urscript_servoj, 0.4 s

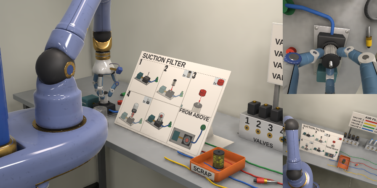R joints -18 40 24 102 -23 43 -102, 437 277 902, -1 -1 -100, -92 40 1, 30, tips 0 -21 146, 21 12 146, -21 12 146. Torso joints 576. Base. Camera -554 -1049 1448, 64 71 -31, 74 -67 -1
servoj([-0.3161, 0.7058, 0.4205, 1.7861, -0.3996, 0.7466, -1.7862])
rq_move(201)
set_thumb([0.000, -0.021, 0.146])
set_index([0.021, 0.012, 0.146])
set_middle([-0.021, 0.012, 0.146])
set_torso([0.576])
set_base([0.000, 0.000, 0.0000])

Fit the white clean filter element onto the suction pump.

servoj([-0.3165, 0.7074, 0.4199, 1.7852, -0.3999, 0.7464, -1.7865])
rq_move(172)
set_thumb([0.000, -0.030, 0.146])
set_index([0.027, 0.016, 0.146])
set_middle([-0.027, 0.016, 0.146])
